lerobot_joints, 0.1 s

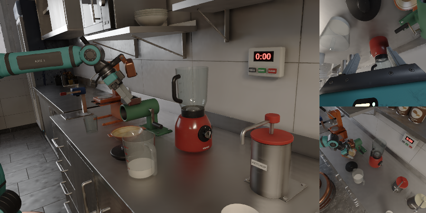R joints 32 -7 94 0 59 0, 605 -340 251, 47 -30 -83, 53 85 -1, 78. Camera 185 -1214 451, 53 81 -25, 83 -56 -6
{"j1.pos": 31.8, "j2.pos": -7.3, "j3.pos": 94.4, "j4.pos": -0.5, "j5.pos": 58.8, "j6.pos": 0.1, "grip.pos": 71}

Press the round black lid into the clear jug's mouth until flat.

{"j1.pos": 32.3, "j2.pos": -11.0, "j3.pos": 103.8, "j4.pos": -0.4, "j5.pos": 52.6, "j6.pos": 0.2, "grip.pos": 71}
